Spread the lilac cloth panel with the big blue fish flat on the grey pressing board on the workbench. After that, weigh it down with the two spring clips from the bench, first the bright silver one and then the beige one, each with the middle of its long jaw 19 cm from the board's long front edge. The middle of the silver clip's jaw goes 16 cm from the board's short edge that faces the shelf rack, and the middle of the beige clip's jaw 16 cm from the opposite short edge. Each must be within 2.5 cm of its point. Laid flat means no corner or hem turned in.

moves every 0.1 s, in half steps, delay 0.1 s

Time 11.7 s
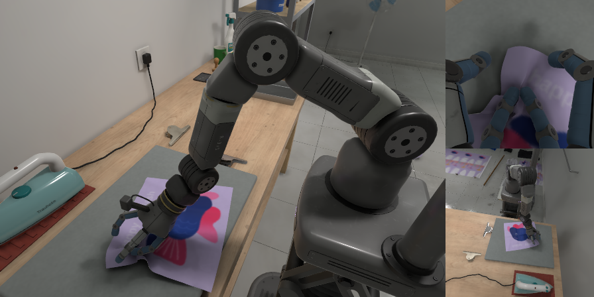C537 R450633335435571473520550584043t500452623i547500623m500509624r491500624e516530351

R457498518499516504500
R469498513499514504500
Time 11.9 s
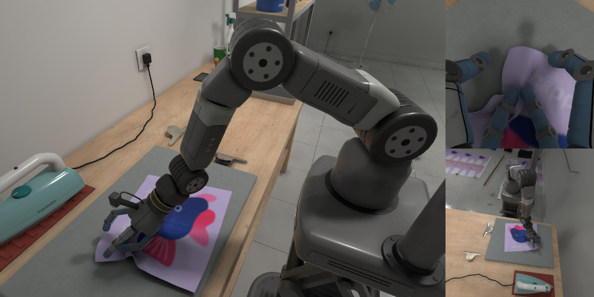C537 R445633337433570477524551583043t500452623i547500623m500509624r491500624e515532351

R478498510501512503500
R490498505
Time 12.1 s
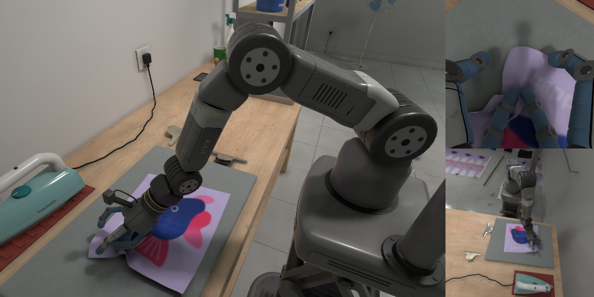C537 R442633339431570481528551581043t500452623i547500623m500509624r491500624e515534351

hold
hold
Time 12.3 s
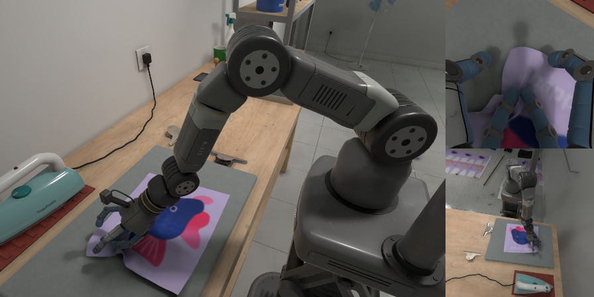C537 R442633339431570481528551581043t500452623i547500623m500509624r491500624e515534351

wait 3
R501496503
hold
R503498503
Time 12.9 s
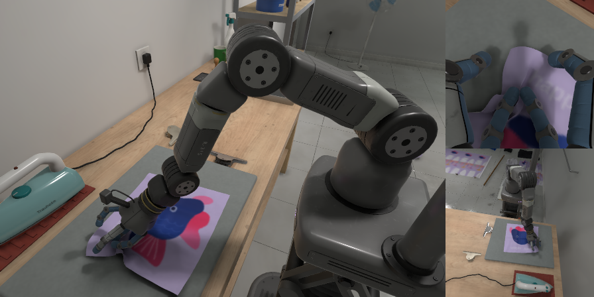C537 R442633339431570481528551582043t500452623i547500623m500509624r491500624e515534351

hold
hold
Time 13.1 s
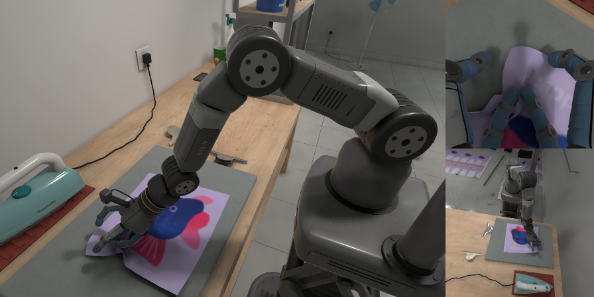C537 R442633339431570481528551582043t500452623i547500623m500509624r491500624e515534351

hold
R499500502
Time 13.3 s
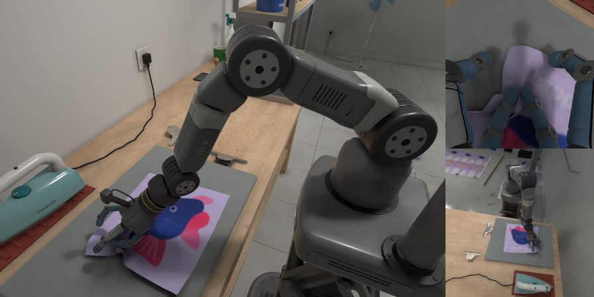C537 R442633339431570481528551581043t500452623i547500623m500509624r491500624e515534351

R499504502
R499508502
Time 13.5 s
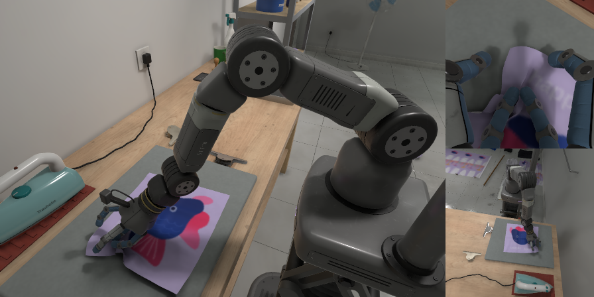C537 R441634339431570481528551581043t500452623i547500623m500509624r491500624e514535351

R502508501
R502508501
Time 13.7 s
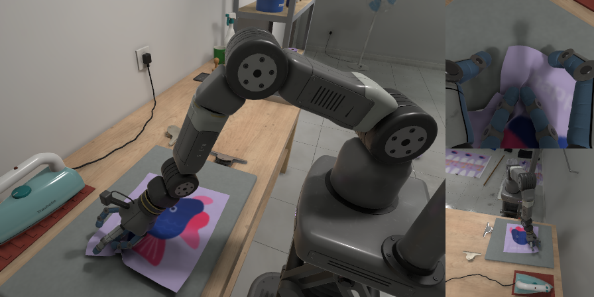C537 R441635339431570481528551581043t500452623i547500623m500509624r491500624e514536351

R502510501
R502510501
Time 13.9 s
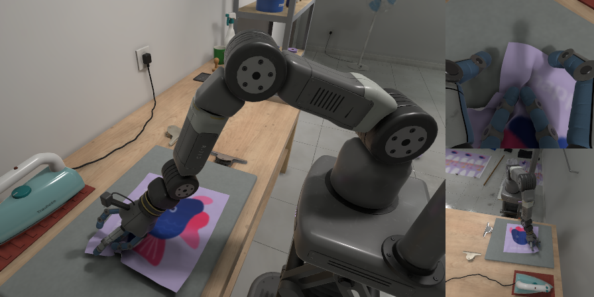C537 R441636339431569481528551581043t500452623i547500623m500509624r492500624e513536351

R502496501
hold
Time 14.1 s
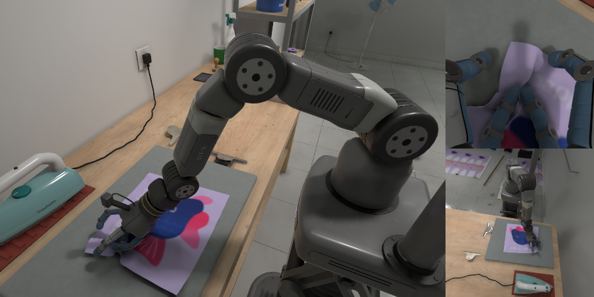C537 R441635339431570481528551581043t500452623i547500623m500509624r491500624e514536351

hold
hold
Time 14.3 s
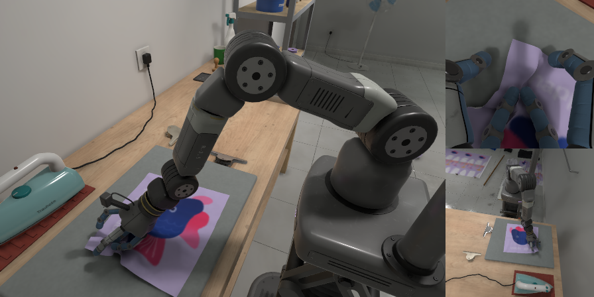C537 R441636339431570481528551581043t500452623i547500623m500509624r491500624e514536351

hold
hold
R485492500t500509500i492500500m500515500r485500500
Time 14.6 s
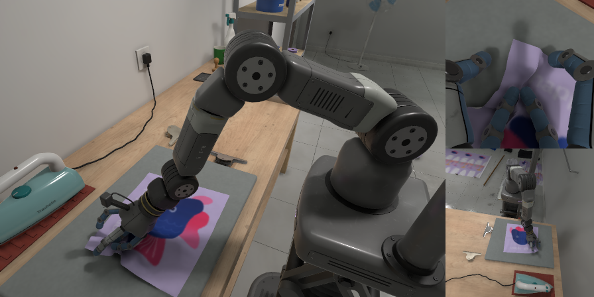C537 R441636339431570481528551581043t500452623i547500623m500509624r491500624e514536351

R470488497t500513500i488500500m500524499r476500499
R470492495t500512500i488500500
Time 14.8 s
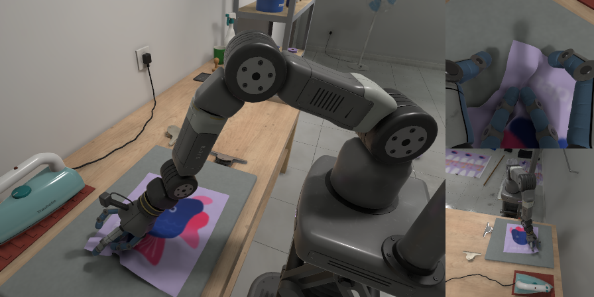C537 R439635339431570481528551581044t500457623i544500623m500514624r486500624e513537351

R480496498t500508500i491500500
R485498500m500510500r490500500
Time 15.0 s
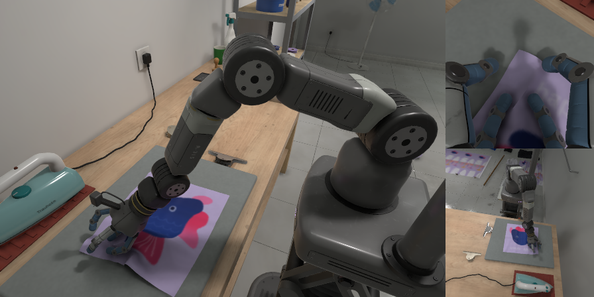C537 R435634338431570481528551581048t500465623i536500623m500527622r473500622e513538350

R487500500m500509501r492500501
R491500501m500508501r492500501
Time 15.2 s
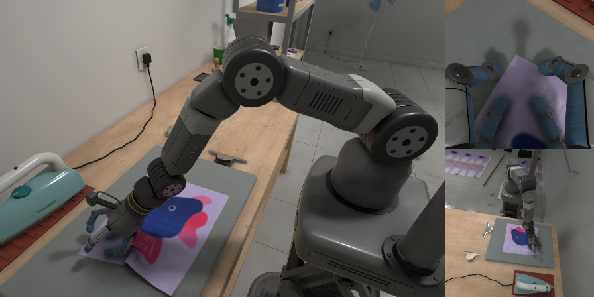C537 R434634338431570481528551581049t500467623i534500623m500530622r470500622e513539350

Rm500508501
Rr493500501
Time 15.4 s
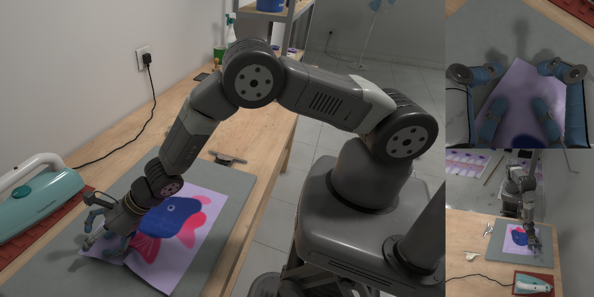C537 R433634338431570481528551581051t500467623i533500623m500531622r469500622e513539350

Rm500507501r493500502
R502500501t500494500i506500500m500514501r486500501
R502480501t500482500i518500500m500528499r471500500
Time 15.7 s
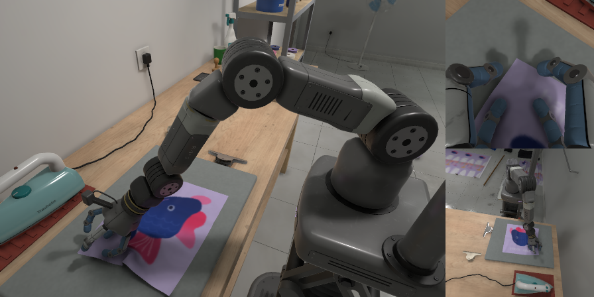C537 R433633338431570481528551581053t500466623i534500623m500533622r467500622e513539350

R504456501t500476500i524500500m500539497r461500497
R506436506497500501500m500529497r467500496
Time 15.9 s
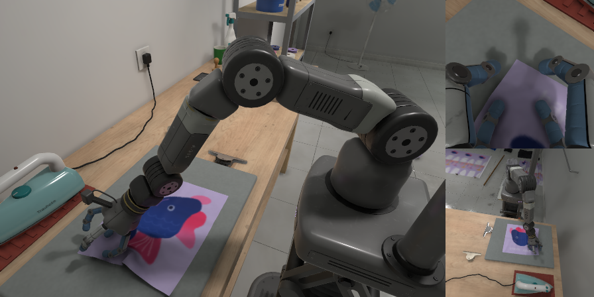C537 R433629338431570481528551582089t500452623i547500624m500554623r446500623e514535350

R512430514m500507500r492500499
R527430529502496501500m500494501r506500501
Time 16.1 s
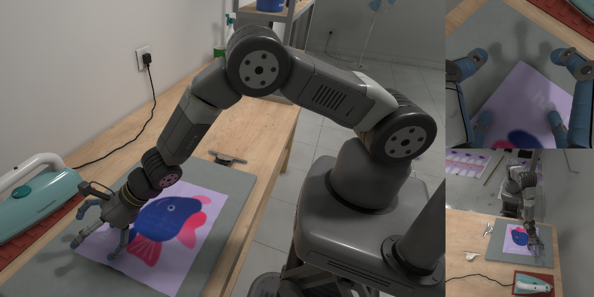C537 R434622339431569480528552581110t500443623i556500624m500567621r431500621e517529351

R542436548504488501500m500491502r510500502
R558460568504480501500r507500501
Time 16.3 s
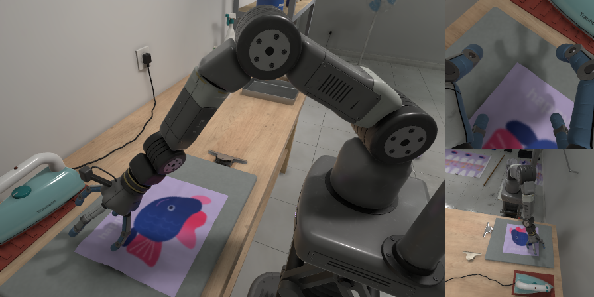C537 R437616343431569479526550582106t500443623i557500623m500562622r437500622e521523355

R571486583503474499500
R575498588501472498500
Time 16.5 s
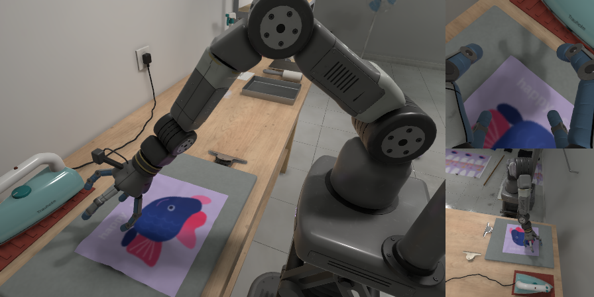C537 R444613351433569475519549585103t500442623i558500623m500559623r441500623e524519362

R575500588498474499500
R578500587496474499500
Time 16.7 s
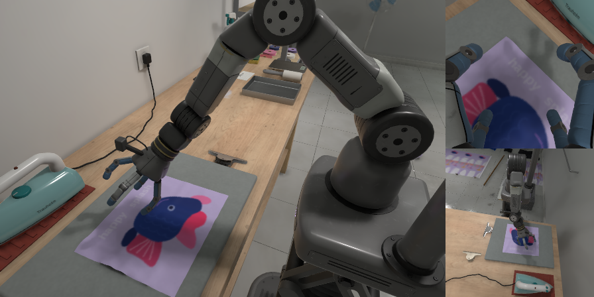C537 R454613363437570466508549587103t500442623i558500623m500558623r442500623e527518370

R578498587496474499500
R575498588496474501500
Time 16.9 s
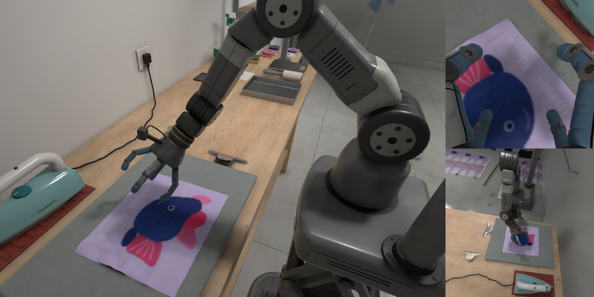C537 R462613372441569459500551586103t500442623i558500623m500558623r442500623e531518377

R575500590494474500500
R575500588494476500500
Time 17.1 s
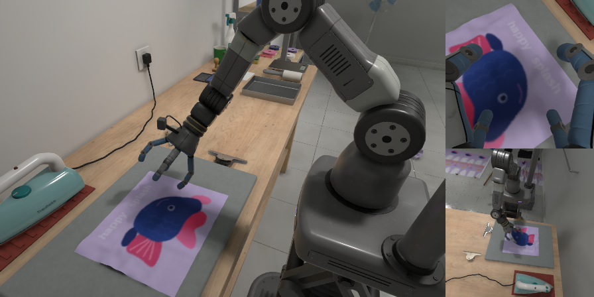C537 R469613380444568454493552585103t500442623i558500623m500558623r442500623e534520386

R575500588495476503500
R576500586497474503500
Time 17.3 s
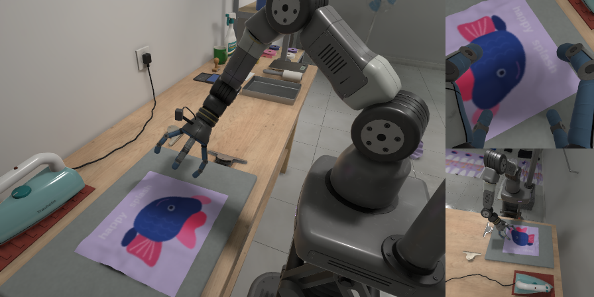C537 R477614390448567447485554583103t500442623i558500623m500558623r442500623e538522393

R576500586499474502500
R572500585504472501500
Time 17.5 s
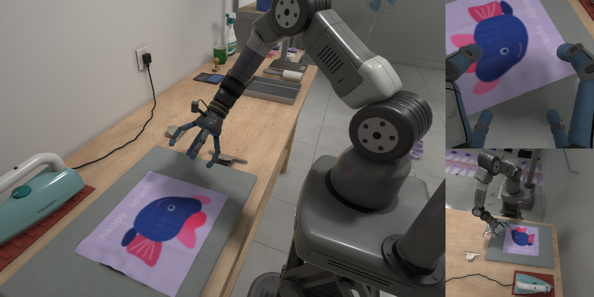C537 R485614399452566442476554581103t500442623i558500623m500558623r442500623e542526399

R567502581506470500500
R558510568507474498500
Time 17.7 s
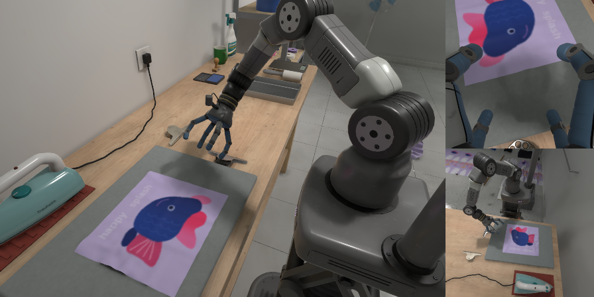C537 R493614409459567438467553578103t500442623i558500623m500558623r442500623e545530404

R548522555506480495500
R531538535505488497500
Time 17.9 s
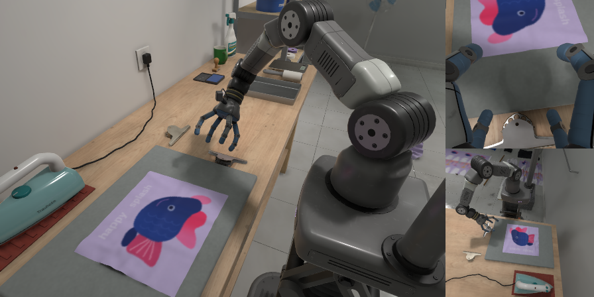C537 R501617418467569436460551576103t500442623i558500623m500558623r442500623e546535408

R517548518503494499500
R510544509
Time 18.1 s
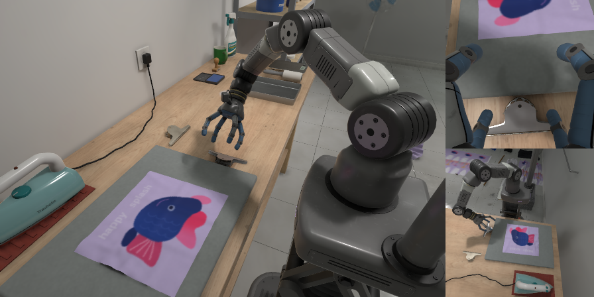C537 R503622420469570435458551575103t500442623i558500623m500558623r442500623e546540410

R506532506
R504514501502500501500
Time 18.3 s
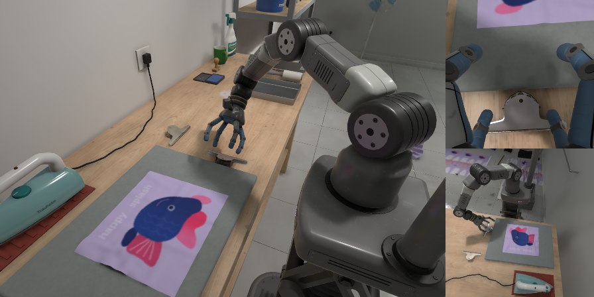C537 R503626421469570435458551575103t500442623i558500623m500558623r442500623e546544411

R503502499
hold
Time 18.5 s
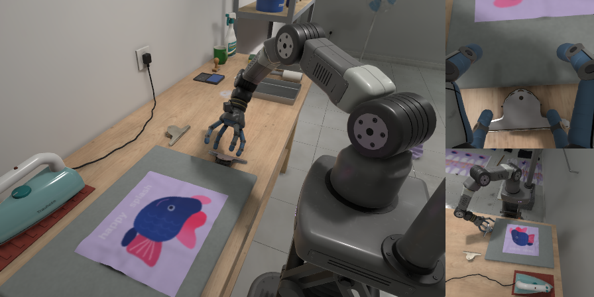C537 R504627421469570436458551575103t500442623i558500623m500558623r442500623e546544411

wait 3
R501498498
hold
hold
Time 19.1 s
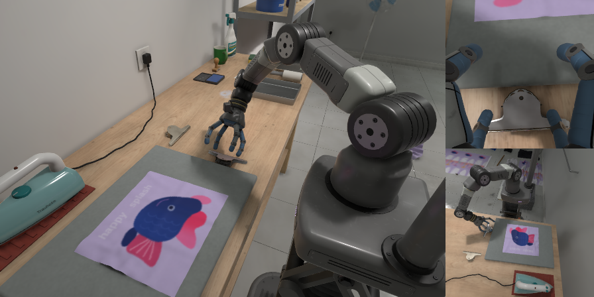C537 R503627421469570436458550575103t500442623i558500623m500558623r442500623e546544411

hold
R501514503500504500500
R503530505501506498500
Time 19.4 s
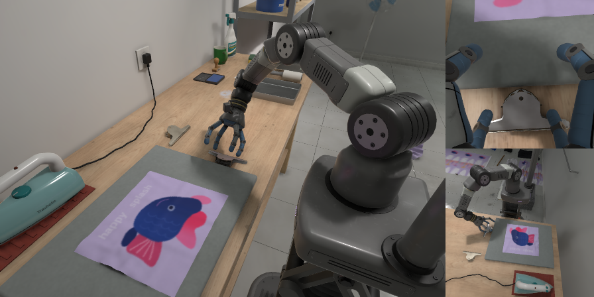C537 R503627421469570436458550576103t500442623i558500623m500558623r442500623e546545411

R503532503
R502526501502502501500
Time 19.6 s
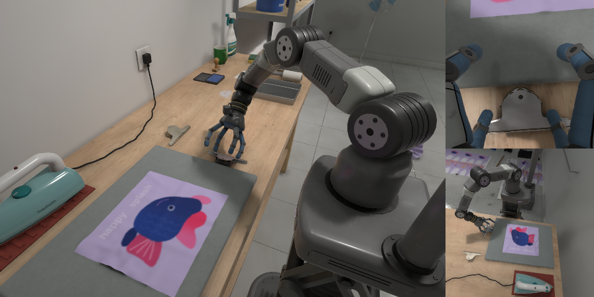C537 R504631421468570437460551576103t500442623i558500623m500558623r442500623e546547412

R501514498
hold
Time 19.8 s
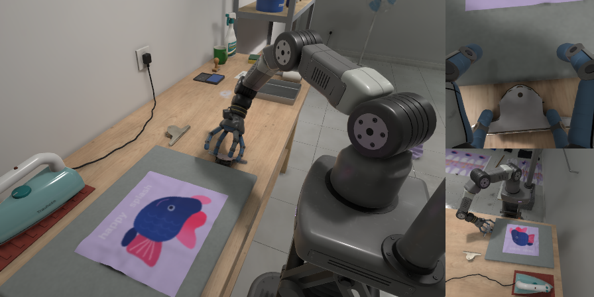C537 R503634421467571437460550577100t500442623i558500623m500555623r442500623e546548412

Rm500503500
Rm500504500
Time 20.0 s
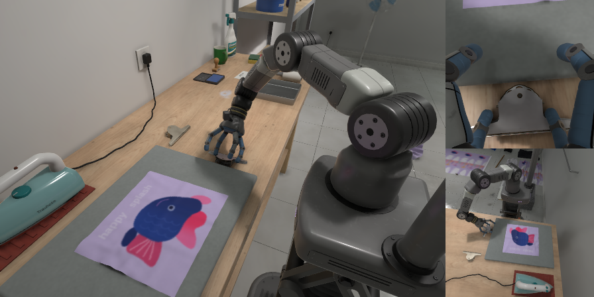C537 R503634421467571438460549577099t500442623i558500623m500555623r442500623e546548412

Rm500501500r509500501
Rr517500501
Rm500484500r517500500
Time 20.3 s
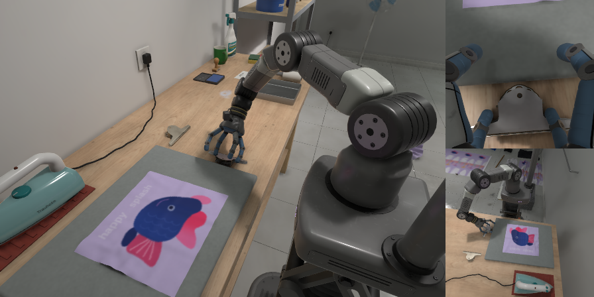C537 R503634421467571438460549577099t500442623i558500623m500555623r449500623e546548412

Rm500483500r515500500
Rr513500500
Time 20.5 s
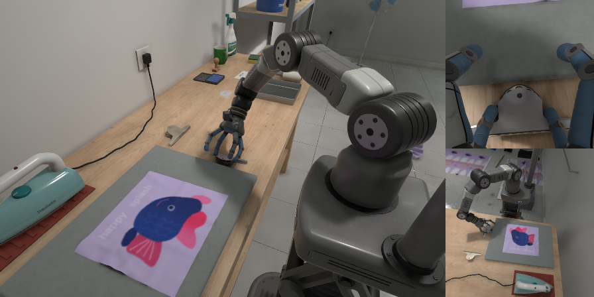C537 R503634421467571438460550577093t500442623i558500623m500548624r456500623e546548412

Rr514500499
R503498499
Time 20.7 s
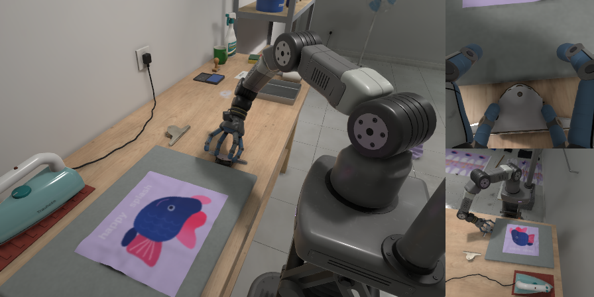C537 R503634421467571437461550577092t500442623i558500623m500547624r458500624e546548412

Rr511500499
Rm499493500r505501500
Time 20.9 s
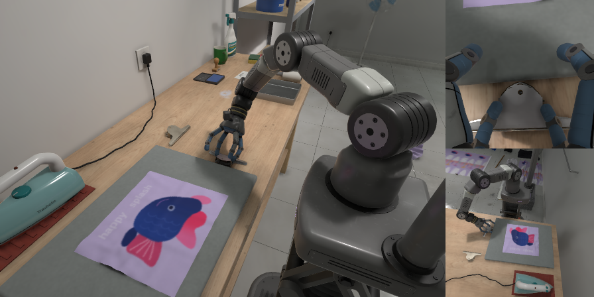C537 R504634422467571438461550577090t500442623i558500623m500545624r462500624e546548412

Rr505501499
Rr505501499
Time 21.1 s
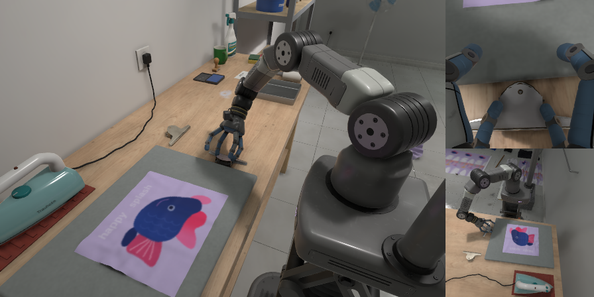C537 R504634422467571438461550577089t500442623i558500623m500544624r462500624e546548412

hold
hold
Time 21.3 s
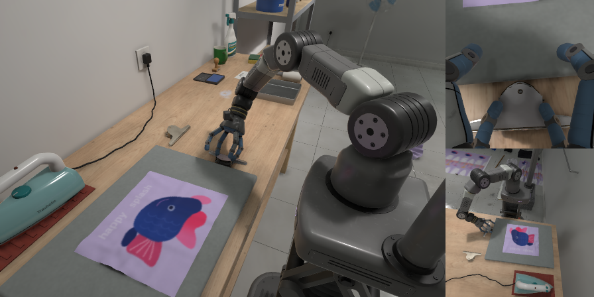C537 R504634422467571438461550577087t500442623i558500623m500543624r462500624e546548412

R504478501
R507450504498500499500
